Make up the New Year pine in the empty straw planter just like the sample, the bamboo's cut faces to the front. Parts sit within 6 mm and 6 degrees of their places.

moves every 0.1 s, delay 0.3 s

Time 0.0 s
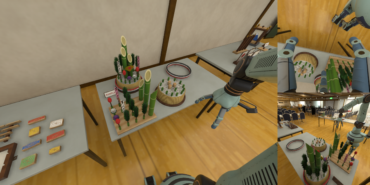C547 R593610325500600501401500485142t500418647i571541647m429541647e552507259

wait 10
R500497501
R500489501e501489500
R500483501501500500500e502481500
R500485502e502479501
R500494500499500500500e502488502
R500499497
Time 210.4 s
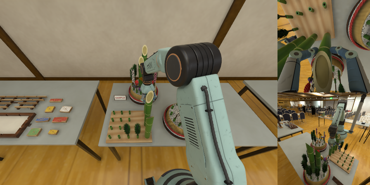C547 R517646373505599487566507575037t500475646i524514646m477514646e533536312

R543473502500485500500m517490492
R544475501499480500500
R545478500499476500500
R546480499500474500500
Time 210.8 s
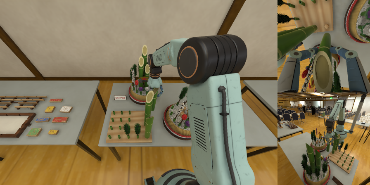C547 R530633374506599488558507581036t500475646i523513646m477514646e539530307

R547481496500472500500
R547483494500472499500
R548485492500471499500
R548488489500471500500
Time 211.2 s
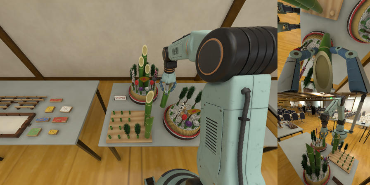C547 R550623374509599491524507597036t500475646i523513646m477514646e547525302

R547491486500471500500
R548493484500472500500
R548497482500475500500
R545502482500478499500
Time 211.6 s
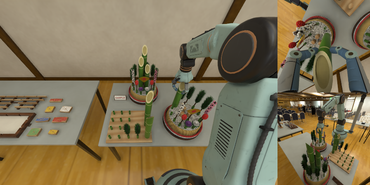C547 R574617369513599497476506597036t500475646i523513646m477514646e555518293

R537509484499482499500
R527515487499487500500
R515518493500493500500
R505516498500497499500
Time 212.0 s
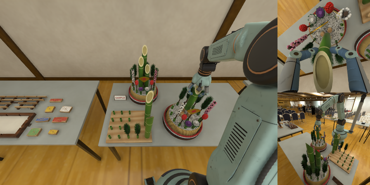C547 R592617362513599501447506585036t500475646i523513646m477514646e559516288

R501510500500499499500
hold
hold
hold
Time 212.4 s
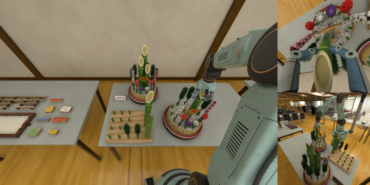C547 R597624359513599502439507579036t500475646i523513646m477514646e562517289

R499500500500501500500
R497502500500502500500
R497504500500503500500
R499505500
R500505500
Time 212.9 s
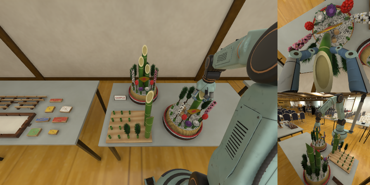C547 R597625359514599502440507579036t500475646i523513646m477514646e562517289

R500505500
R500505500
R500505500
R500505500
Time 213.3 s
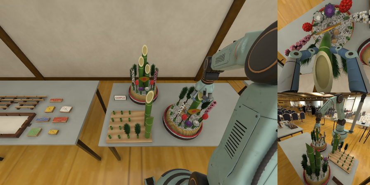C547 R597627359514599502442507581036t500475646i523513646m477514646e562518290

R500506500
R499506500
R499505500
R500505500
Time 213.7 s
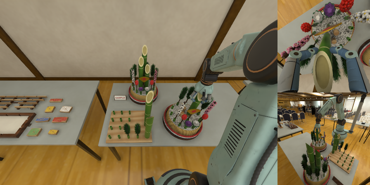C547 R597629359514599502442507581036t500475646i523513646m477514646e563518291

R500505500
R500505500
R500506500
R500506500
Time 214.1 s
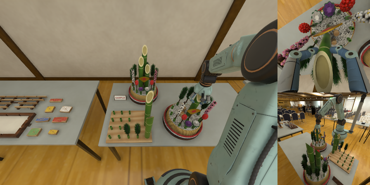C547 R597632359514599502442507581036t500475646i523513646m477514646e563519293

R500505500
R500505500
R500503500
R500501500
